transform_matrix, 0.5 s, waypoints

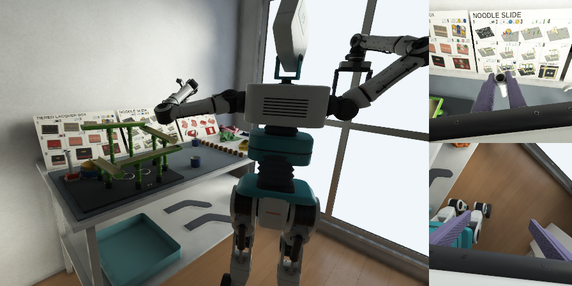R 300 -323 1224, 0 0 -100, 0 -100 0, 128. L 270 687 1080, 21 74 -64, 96 -26 1, 23. Base. Camera -975 52 1285, 93 24 -28, 25 -97 3
right matrix: 1.000 -0.002 0.000 0.300 -0.002 -1.000 0.000 -0.323 0.000 0.000 -1.000 1.224; gripper: 0.128
left matrix: 0.165 0.965 0.205 0.270 0.620 -0.263 0.739 0.687 0.767 0.005 -0.642 1.080; gripper: 0.023
base: 0.000 0.000 0.000

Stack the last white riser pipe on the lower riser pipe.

right matrix: 1.000 -0.002 0.001 0.300 -0.002 -1.000 0.000 -0.323 0.001 0.000 -1.000 1.225
left matrix: 0.166 0.965 0.204 0.105 0.620 -0.263 0.739 0.758 0.767 0.004 -0.642 1.152; gripper: 0.001
